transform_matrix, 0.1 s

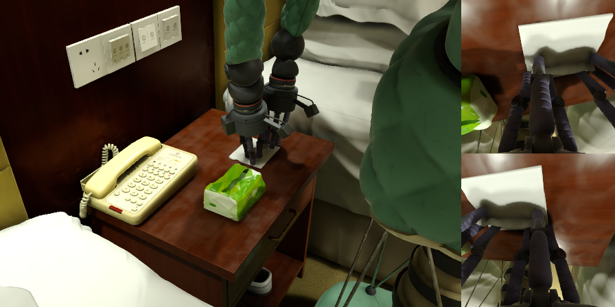R 464 -200 539, 2 18 -98, 40 -90 -15, 20. L 473 -115 540, -2 -18 -98, 40 -90 15, 20. Camera 65 658 1118, 44 -71 -55, -85 -52 0
right matrix: 0.915 0.402 0.020 0.464 0.392 -0.903 0.177 -0.200 0.089 -0.154 -0.984 0.539; gripper: 0.020
left matrix: 0.916 0.402 -0.019 0.473 0.392 -0.903 -0.177 -0.115 -0.088 0.155 -0.984 0.540; gripper: 0.020

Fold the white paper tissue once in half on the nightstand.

right matrix: 0.914 0.405 0.015 0.463 0.397 -0.901 0.175 -0.201 0.084 -0.154 -0.984 0.541
left matrix: 0.913 0.407 -0.025 0.472 0.396 -0.901 -0.175 -0.114 -0.093 0.150 -0.984 0.542
